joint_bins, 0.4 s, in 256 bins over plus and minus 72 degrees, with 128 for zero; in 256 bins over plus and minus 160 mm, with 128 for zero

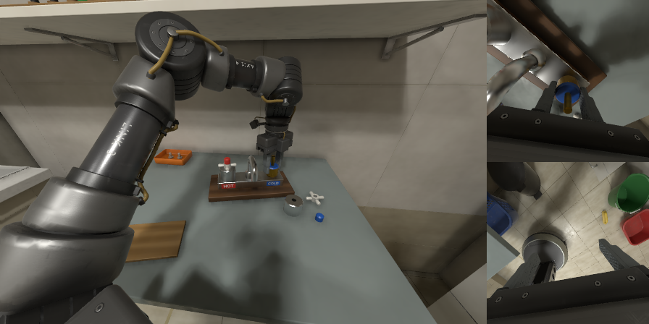R joints -14 141 31 118 -68 46 148, 400 -376 118, 0 0 -100, 0 -100 0, 110. L joints 135 12 -134 81 -66 48 -144, 581 202 81, 0 0 -100, 90 -44 0, 41. Torso joints 465. Base. Head 31 29. Camera 128 46 367, 75 45 -49, 51 -86 0

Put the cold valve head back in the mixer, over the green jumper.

128 128 128 128 128 128 128 255 125 130 135 126 120 125 159 120 128 128 128 128 128 128
